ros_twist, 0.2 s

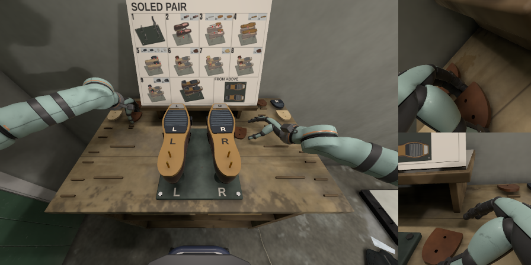R 576 -201 33, 18 74 -65, 97 -23 0, 77, tips 15 1 105, 18 84 105, 4 96 96. L 676 289 15, -1 0 -100, -100 -1 1, 55, tips 13 -4 105, 18 -71 105, 4 -72 105. Base. Head 0 33. Camera 237 0 420, 64 0 -76, 0 -100 0

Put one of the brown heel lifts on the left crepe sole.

right_twist: {linear: {x: 0.000, y: 0.000, z: 0.000}, angular: {x: 0.00, y: 0.00, z: 0.00}}
right_gripper: {position: 0.077}
right_thumb: {thumb_x: 0.000, thumb_y: 0.000, thumb_z: 0.000}
right_index: {index_x: 0.000, index_y: -0.011, index_z: -0.001}
right_middle: {middle_x: 0.000, middle_y: 0.008, middle_z: 0.001}
left_twist: {linear: {x: 0.001, y: 0.000, z: 0.007}, angular: {x: 0.00, y: 0.00, z: 0.00}}
left_gripper: {position: 0.040}
left_thumb: {thumb_x: 0.000, thumb_y: 0.000, thumb_z: 0.000}
left_index: {index_x: 0.000, index_y: 0.000, index_z: 0.000}
left_middle: {middle_x: 0.000, middle_y: 0.000, middle_z: 0.000}
cmd_vel: {linear: {x: 0.000, y: 0.000}, angular: {z: 0.00}}
head: {pan: 0.00, tilt: 0.00}
